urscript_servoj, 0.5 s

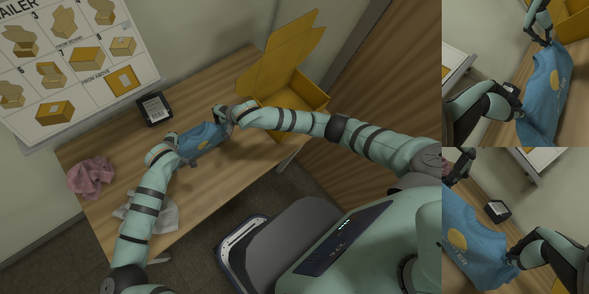R joints 41 24 -43 94 40 -91 79, 538 -82 173, 9 1 -100, 100 4 9, 0, tips 11 33 105, 18 39 105, 3 42 106. L joints 46 38 -49 92 58 -64 43, 540 102 173, 7 -4 -100, -86 51 -9, 0, tips 13 -33 105, 18 -43 106, 4 -41 105. Torso joints 355. Base. Camera 196 194 897, 32 -28 -91, -60 -80 3
servoj([0.7223, 0.4206, -0.7477, 1.6323, 0.6940, -1.5904, 1.3825]) # right
rq_move(255) # right
set_thumb([0.011, 0.033, 0.105]) # right
set_index([0.018, 0.039, 0.105]) # right
set_middle([0.003, 0.042, 0.106]) # right
servoj([0.7985, 0.6661, -0.8580, 1.6093, 1.0128, -1.1098, 0.7430]) # left
rq_move(255) # left
set_thumb([0.013, -0.033, 0.105]) # left
set_index([0.018, -0.043, 0.106]) # left
set_middle([0.004, -0.041, 0.105]) # left
set_torso([0.355])
set_base([0.000, 0.000, 0.0000])

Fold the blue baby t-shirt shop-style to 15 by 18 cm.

servoj([0.6300, 0.4506, -0.8160, 1.7058, 0.6152, -1.5351, 1.4081]) # right
set_thumb([0.019, 0.073, 0.079]) # right
set_index([0.014, 0.014, 0.088]) # right
set_middle([0.005, 0.027, 0.096]) # right
servoj([0.6972, 0.6856, -0.8827, 1.6798, 0.9374, -1.0444, 0.7126]) # left
set_thumb([0.019, -0.075, 0.078]) # left
set_index([0.014, -0.014, 0.088]) # left
set_middle([0.004, -0.027, 0.097]) # left
